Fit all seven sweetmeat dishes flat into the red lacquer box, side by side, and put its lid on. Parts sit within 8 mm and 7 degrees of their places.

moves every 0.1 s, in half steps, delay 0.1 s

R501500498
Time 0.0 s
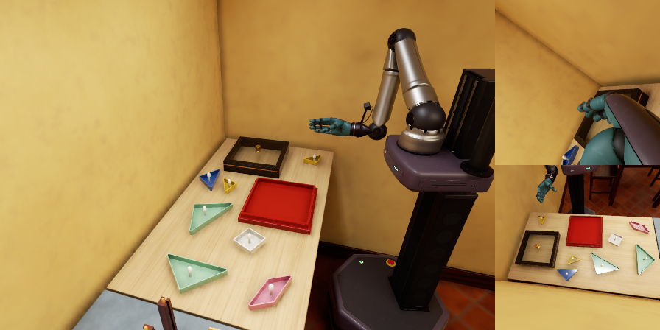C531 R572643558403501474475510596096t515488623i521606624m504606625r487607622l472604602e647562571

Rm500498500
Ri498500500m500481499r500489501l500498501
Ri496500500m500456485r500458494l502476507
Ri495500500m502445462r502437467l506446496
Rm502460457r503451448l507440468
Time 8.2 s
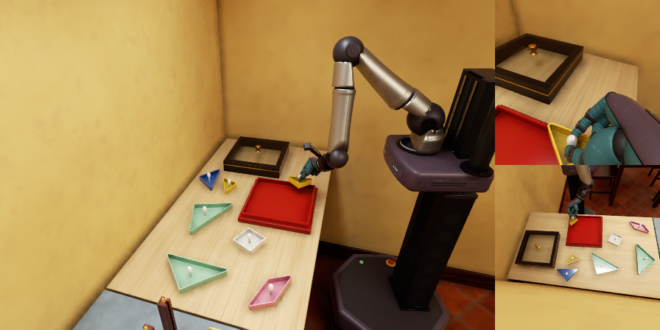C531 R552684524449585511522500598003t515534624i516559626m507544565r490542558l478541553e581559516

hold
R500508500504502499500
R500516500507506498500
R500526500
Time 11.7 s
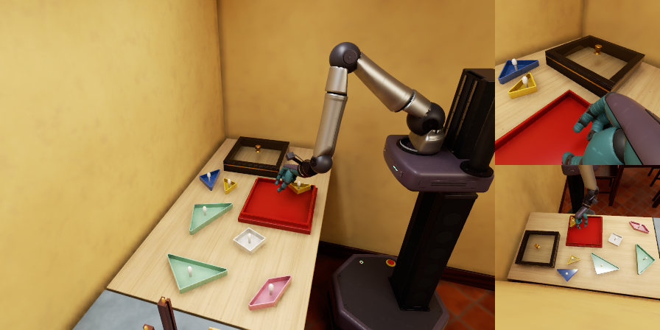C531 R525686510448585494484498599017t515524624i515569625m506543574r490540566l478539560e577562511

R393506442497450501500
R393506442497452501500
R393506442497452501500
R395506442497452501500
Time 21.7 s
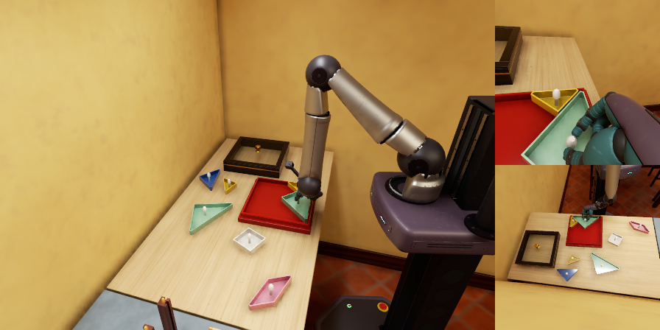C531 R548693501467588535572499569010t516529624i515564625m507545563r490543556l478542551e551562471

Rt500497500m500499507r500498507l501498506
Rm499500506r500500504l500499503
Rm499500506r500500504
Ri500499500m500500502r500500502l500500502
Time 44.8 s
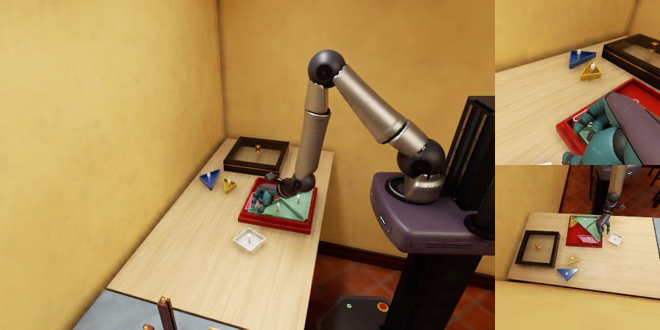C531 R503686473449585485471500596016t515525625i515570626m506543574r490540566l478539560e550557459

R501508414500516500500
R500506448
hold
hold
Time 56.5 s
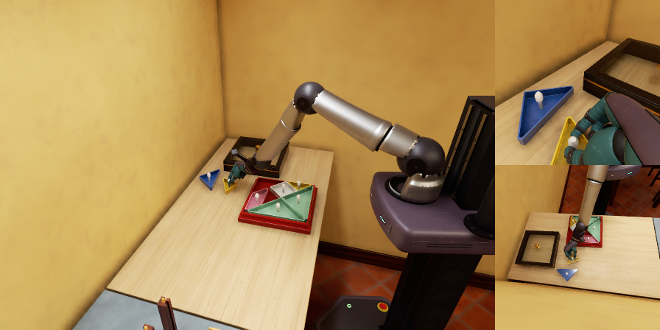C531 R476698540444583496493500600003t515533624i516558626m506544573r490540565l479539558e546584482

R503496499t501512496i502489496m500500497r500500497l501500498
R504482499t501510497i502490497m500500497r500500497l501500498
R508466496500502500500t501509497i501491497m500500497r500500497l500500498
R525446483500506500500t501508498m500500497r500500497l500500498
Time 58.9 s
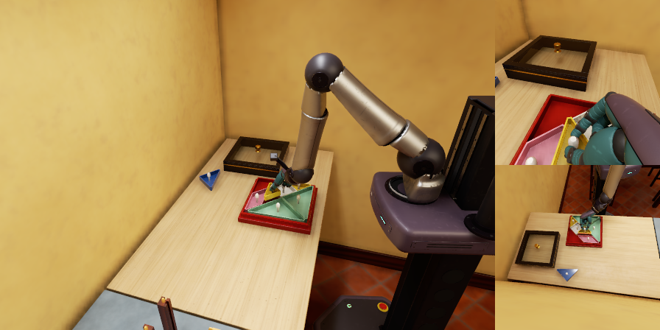C531 R521684508448583520536500593003t515533624i516559626m506544565r490542558l478541552e548557455

R502522501
R502524501
R502526501
R502526501
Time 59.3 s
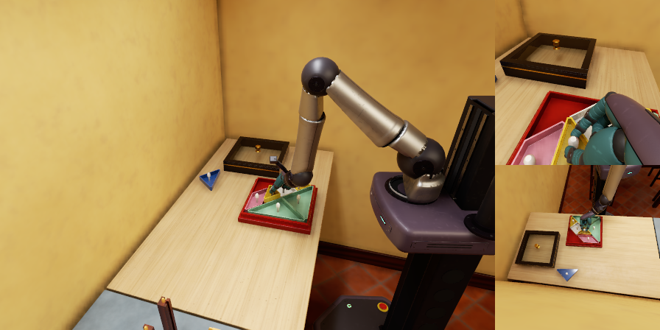C531 R521688508448583521537500593003t515533624i516559626m506544565r490542558l478541552e546560455

R502524501
R502522501t501505499i501494498
Rt500502500i500498500
Rt500499500i500501500
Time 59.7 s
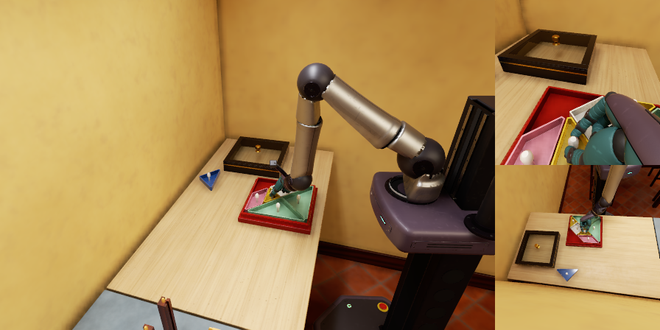C531 R521692508448583521537499593004t515533624i516559626m506544565r490542558l478541552e544564457

Rt500497500i500503500
Rt500495500i499505500
Rt500491499i499511499m500499503r500498503l500499502
Rt500495500i499508500m500499505r500497504l501497503
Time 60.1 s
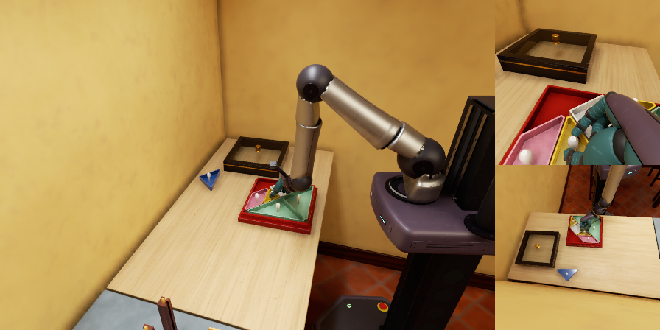C531 R521693508448583521537499593010t515529625i515563626m506544565r490542558l478541552e543565457

Rm500501504r500499506l501497504
Rm500501504l501498503
Ri500499500m500501503r500501503l500500502
Rr500500502l500500502
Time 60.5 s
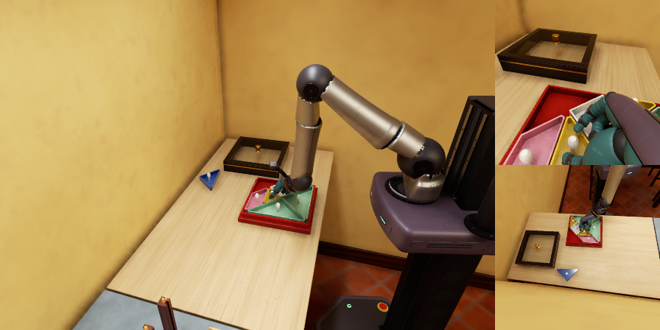C531 R521693508448583521536499593018t515525625i515570626m506544571r490540564l479538557e543565457

Rm500500502r500500502
Rl500500501
Rl500501501
Rm500499501
R500496500
R491486508500498500500m500500501
R477474520500494500500
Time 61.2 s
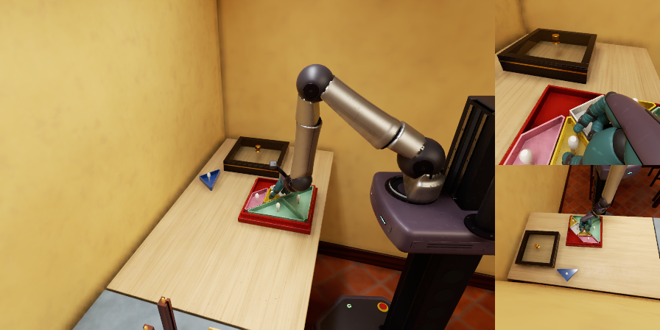C531 R521692508448583521536499593017t515525625i515569626m507543574r490540566l478539559e543565457

R446470541499488502500
R418472564499484502500
R398478580499480502500
R390482586501478503500
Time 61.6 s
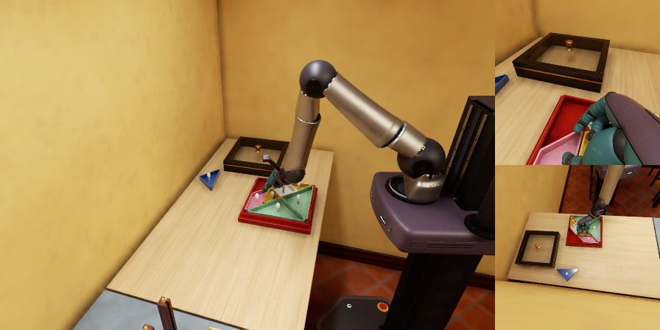C531 R512688515447583517530500595017t515525625i515569626m507544574r490540566l478539559e545563458

R385486588501476503500
R384488590501476503500
R382492590501476503500
R382494590499476502500
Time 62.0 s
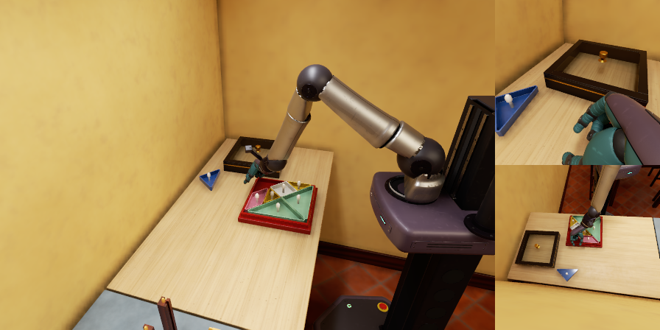C531 R493686529444582510518500598017t515525625i515569626m507544574r490540566l478539559e544567463

R382496590499476502500
R382496590501476503500
R385498588501476504500
R390502584501478504500
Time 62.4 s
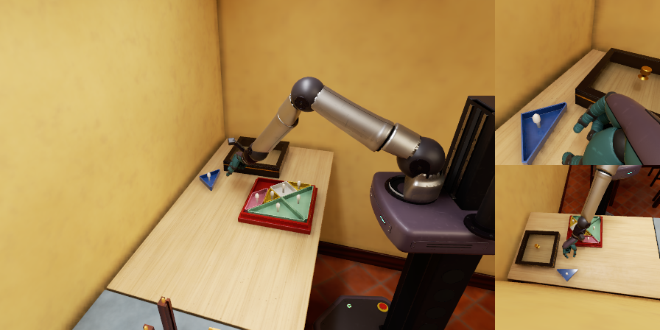C531 R473686543443582502504500600017t515525625i515569626m507544574r490540566l478539559e542577469

R410508569499482502500
R431514549499486502500
R460512527
hold
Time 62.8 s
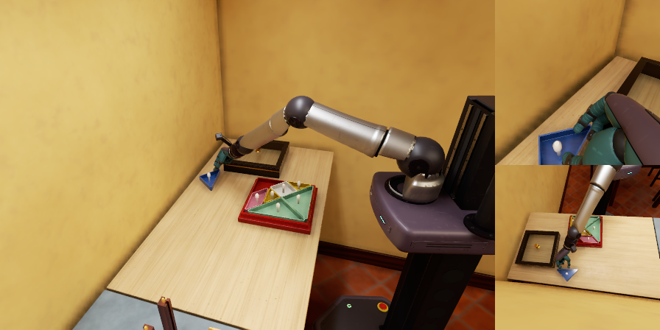C531 R459688554442581496494501600017t515525625i515569626m507544574r490540566l478539559e539592474

hold
hold
R501498498
hold
R499500497
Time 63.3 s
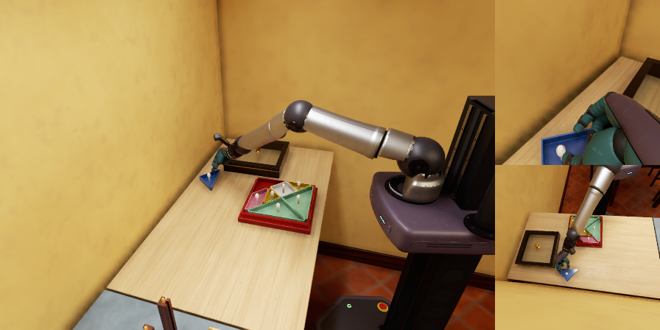C531 R457688555442581496493501600017t515525625i515569626m507544574r490540566l478539559e538596475

R492508497
R486518498502500501500
R476534496
R474544496t500506500i500493500
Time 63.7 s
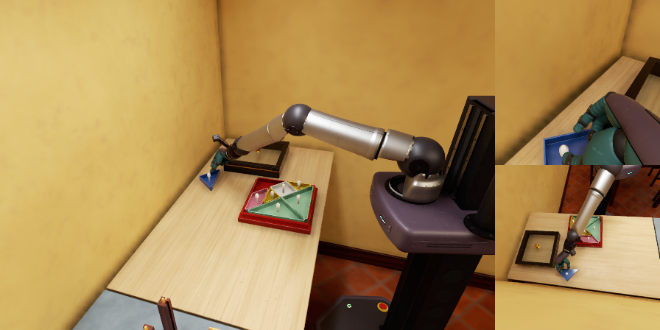C531 R456690555442581496493500600017t515525625i515569626m507544574r490540566l478539559e537599474

R477544492
R487536494t500505500i501492500
R495522496t500505500i501492500
R501510498t500505500i501492500
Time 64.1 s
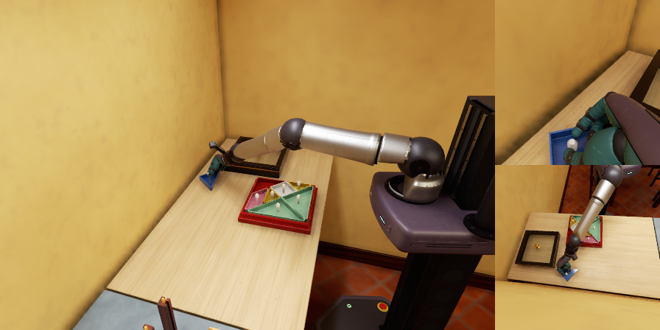C531 R452697554442581496493500600007t515530625i515561626m507544574r490540566l478539559e535609472

Rt500503500i501492500
Rt500504499i501494498
Rt501509497i502490496m500500498r500500498l501500499
Rt501513495i502487494m500500497r500500497l501500497
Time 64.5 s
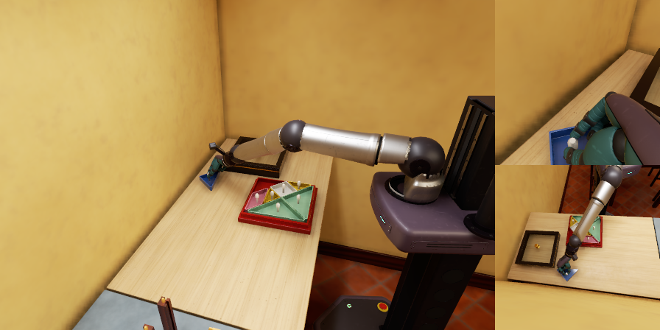C531 R452698555441581496494500600004t515532625i516557627m507544574r490540566l478539559e535611472

Rt501513496m500500497
Ri502487495m500500497r500500497l501500497
R503494499t500511497m500500497r500500497
R505480497t500510497i502489496m500500497l501501498
R513462494500504500500m500500497r500500497l500500498
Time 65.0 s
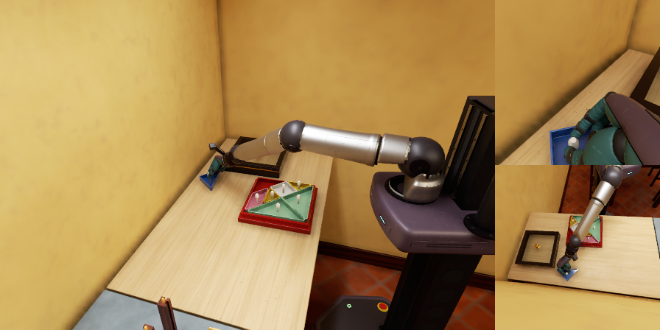C531 R452698554442581496493500600003t515532624i516557626m507544570r490540562l479539555e535611472

R541444484502514501500t501509498i502490497m500500497l500500498
R571440471500528500500m500500497r500501497l500500498
R602448458500538500500i501491497m500500497l500501498
R619460453500546500500m500500497r500501498
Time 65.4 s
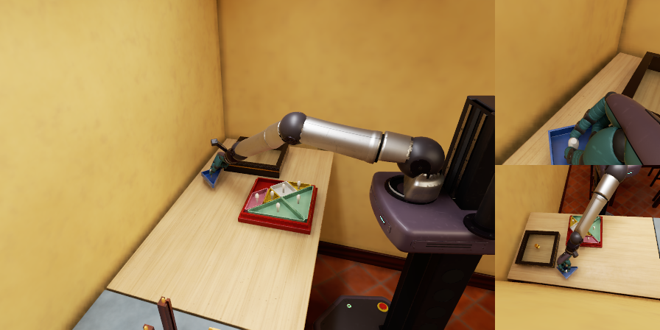C531 R457692553441581500500500600003t515532624i517557626m507544566r490540559l479539553e534601467

R629470452500550500500m500501498r500501499l500501499
R631474453500552500500l500501500
R633474453502554501500t502509497r499501499l500501500
R631476453503554499500r499501499
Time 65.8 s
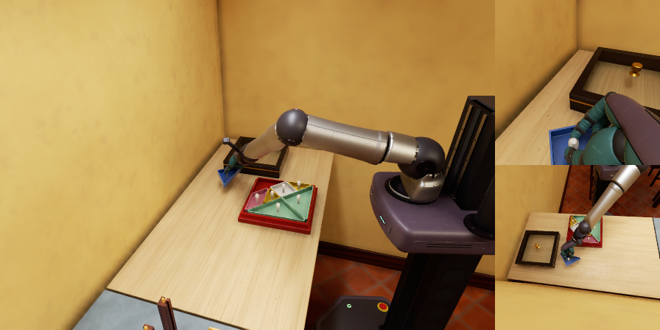C531 R476687545443581514525500597004t515532625i516557626m507545563r490541557l478541551e529593446

R629476454502554501500
R626476455502552501500
R624480457502550501500
R615486458502548501500
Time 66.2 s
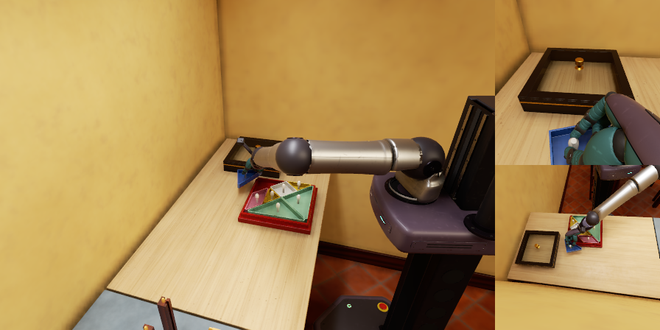C531 R497684538450581530552500585004t515532624i516557626m507545563r490542556l478541551e528603422

R593496465503538499500
R569504476501528498500
R542506488500518500500
R523504495500510500500
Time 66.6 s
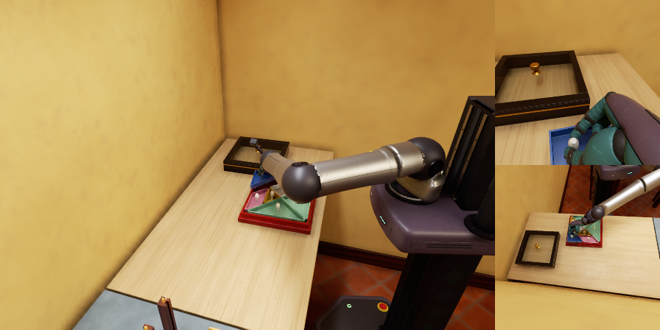C531 R513683532458581541569500572004t515532624i516557626m507545563r490542556l478541551e530612408

hold
hold
hold
hold
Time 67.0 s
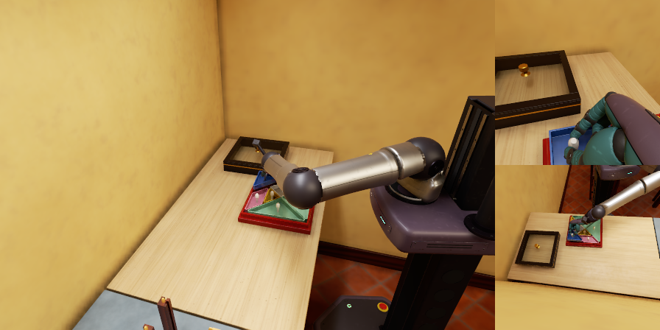C531 R515684532460581543573500569004t515532624i516557626m507545563r490542556l478541551e531614407

hold
hold
R501500503
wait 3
R501500503495500496500
R499504504492500493500
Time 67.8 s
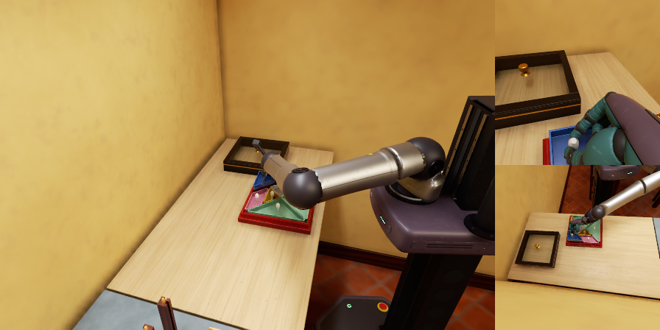C531 R515684532460581543573499569004t515532624i516557626m507545563r490542556l478541551e531614407

R499510504490500491500
R499516504492500493500
R501520503
R501522503497500497500
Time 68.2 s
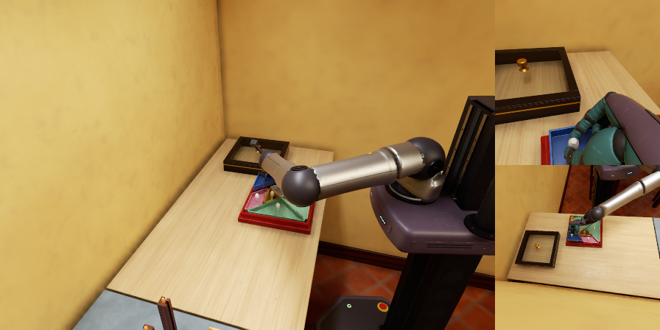C531 R515686532463584539572499569004t515532624i516557626m507545563r490542556l478541551e530614409

R502524501e501528504
R502524501e501528503
R502522501
R502518501t501506498i501494498
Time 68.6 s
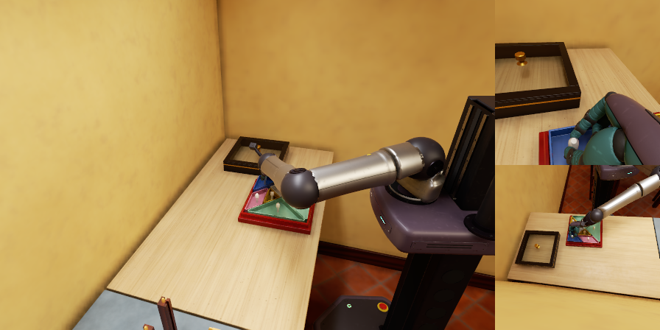C531 R515690533465585538573499569004t515532624i516557626m507545563r490542556l478541551e530617410

R502512501t500502500i500498500
Rt500499500i500501500
Rt500497500i500503500
Rt500495500i499505500
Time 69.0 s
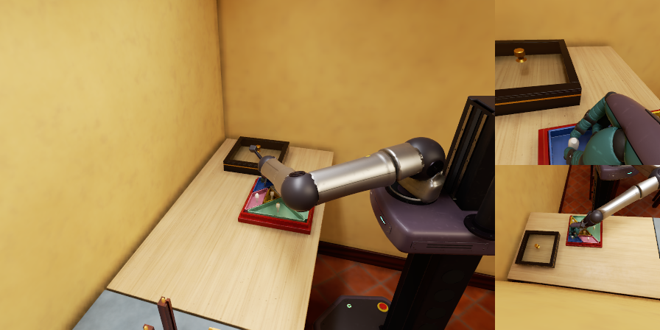C531 R515692533464585538572499569006t515531624i516558626m507545563r490542556l478541551e530619410

Rt500491500i499513499m500498503r500499502l500499502
Rt500496500i499510499m500499503r500498506l501498505
Ri500505500m500499507r500500505l500499504
Rm500500506r500500503
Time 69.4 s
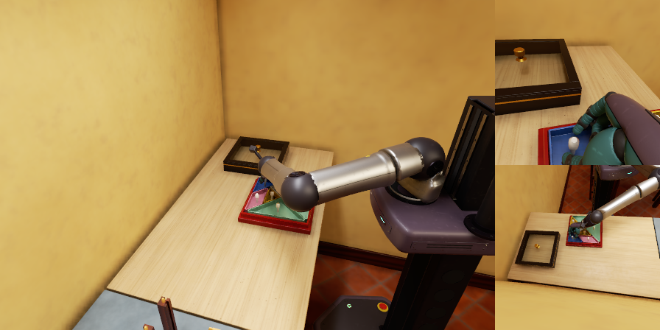C531 R515692532465585538572499569017t515524624i515568625m507544565r490541559l478540553e530619411

Rm500500504r500500502l500500502
Rm499500502r500500502
Rm499500502r500500502
Rm500500502r500500502l501500502
Rm500500502
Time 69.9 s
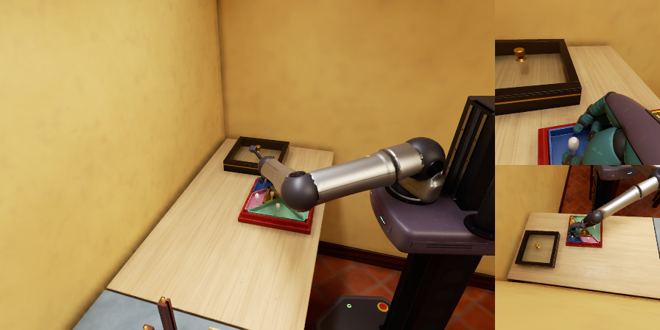C531 R515692532465585538572499569017t515524624i515569626m506543572r490541564l478540558e530619411

Rm500500502r500500502
R502496501t500501500r500499501l500499501
R502482501
R503466505
R499454529
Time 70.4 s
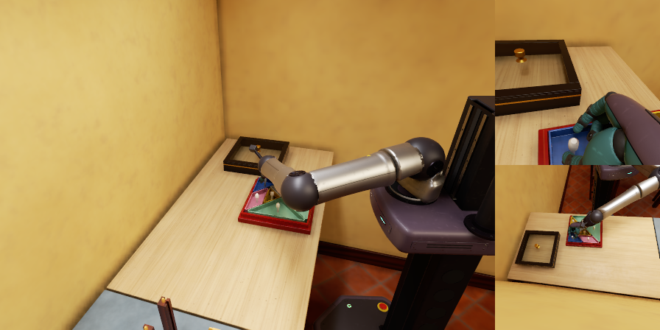C531 R515691533465585538572499569016t515525624i515569626m506543574r490540566l478539560e530619410

R499452554
R498462565
R497474560
R500486540
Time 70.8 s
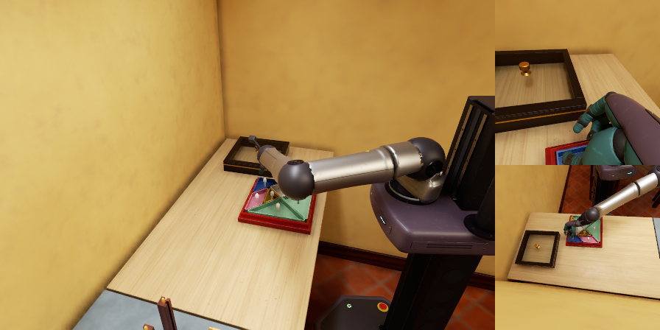C531 R514684540465585538573499569016t515525624i515569626m506543574r490540566l478539560e528614416

R499492521
hold
hold
hold
hold
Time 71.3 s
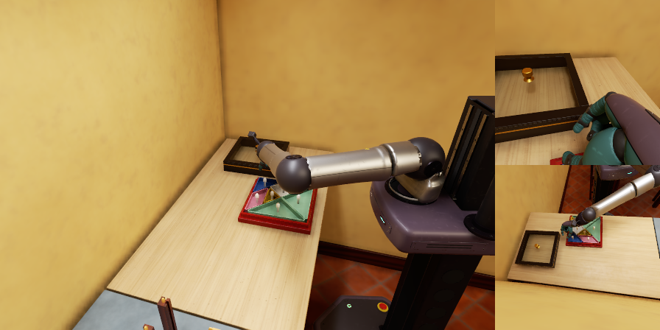C531 R514683544465585538572499569016t515525624i515569626m506543574r490540566l478539560e528613420

Rt500496501i500505501m500501503
Rt499485502i502514502m499503520
Rt500476501i504526500m498523542
Rt500470498i505524499m497555545
Rt501477497i506521497m501552528
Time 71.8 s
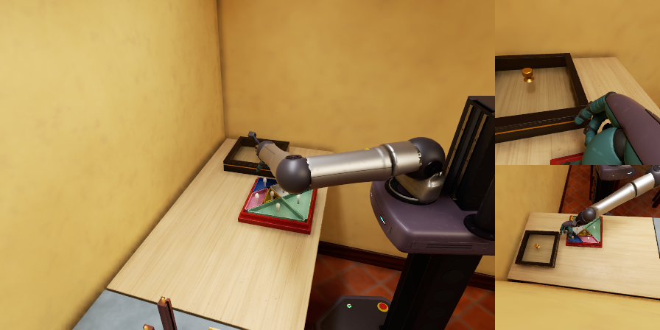C531 R514683544465585538572499569051t515507626i518590627m505555609r490540566l478539560e528613420

Ri505511498
Rt500494498i503506498m502515499
Rt500498499m501509499
Rt500499500
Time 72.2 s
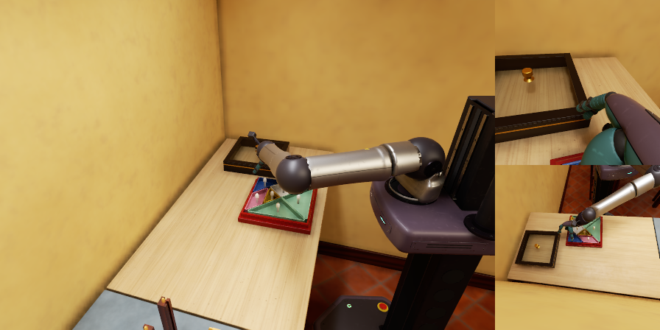C531 R514683544465585538572499569096t515488623i524605624m506602625r490540566l478539560e528613420

hold
R503500505t500513501i500490501m500492500
R501498521500494500500t500517501i500484501m500487500
R501496547500488500500i500486501m500487501
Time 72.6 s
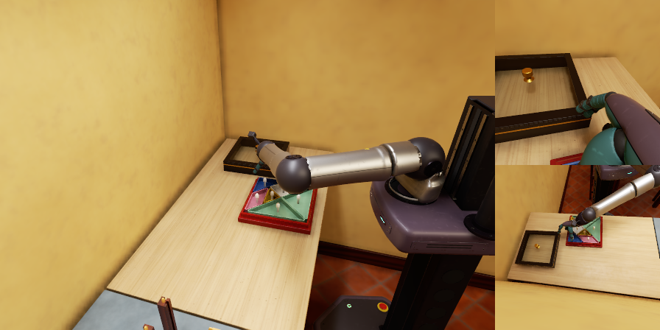C531 R514683544465585538572499569090t515495624i524599625m506601625r490540566l478539560e528613420

R503492581499480502500t500512500i500488500m500487500
R504490609499474502500t500513500i500488500m500488500e499436632
R504488630499468502500t500513500i500488500m500488500e512420662
R505486638500464500500t500504500i500495500m500489500
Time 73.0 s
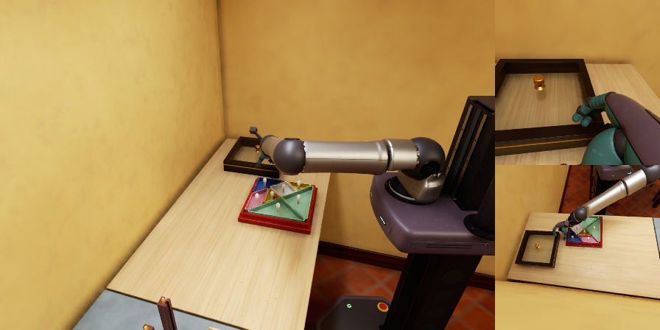C531 R514683557460586533564500577055t515512624i524582625m506584625r490540566l478539560e527606433

R506484643500464500500t500502500i500496500m500495500
R505482645500464500500t500499500i500499500m500500499
R504480642502464501500t500505500i500496500m500499500r500500499l501501499
R502480635501466503500t500502500i500499500m500498500r500500501l501500500
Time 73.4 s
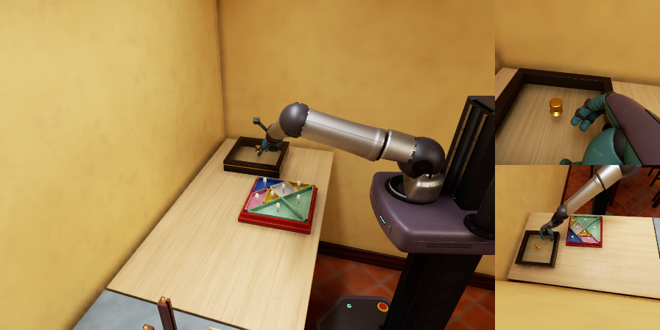C531 R514681579455586524548501588046t515516624i524577625m506578625r490540566l478539559e533594462

R503480613501472503500t500503500i500498500r500501500
R504484583501478503500t499500500i500499500m501500500r500500501
R503488547i500501500m500499500
R503494522i500501500
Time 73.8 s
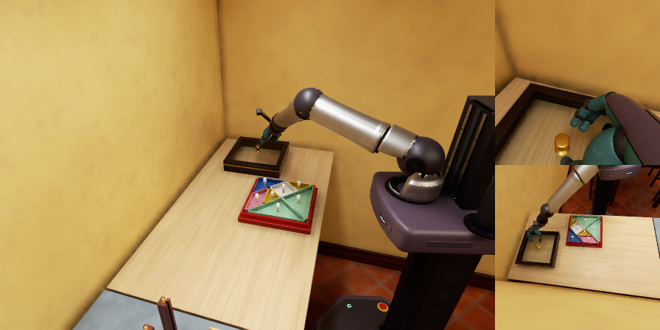C531 R514679596451586517534501594041t515519624i524574625m507576625r490540566l479539560e546590485

hold
hold
hold
Rt501500500
hold
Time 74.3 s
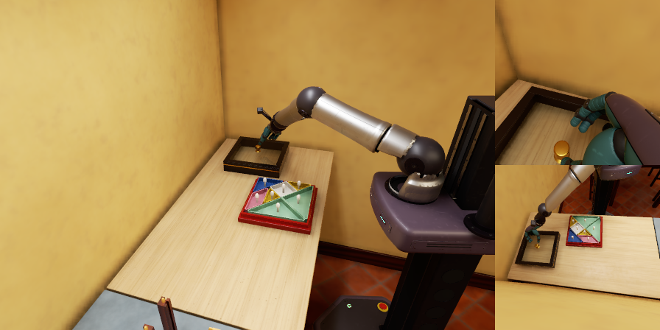C531 R514679598451585516532501595042t515518624i524575625m506575625r490540566l479539560e549590488

hold
R501498496
hold
R501496496
R501496496
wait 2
R494508498
R487520502501500498500
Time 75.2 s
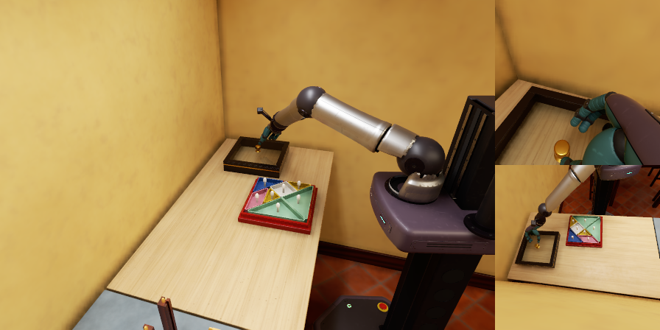C531 R514679598451585516532501595042t515518624i524575625m506575625r490540566l479539560e549590488

R480538504
R475546505
R482546503
R491536501502500501500
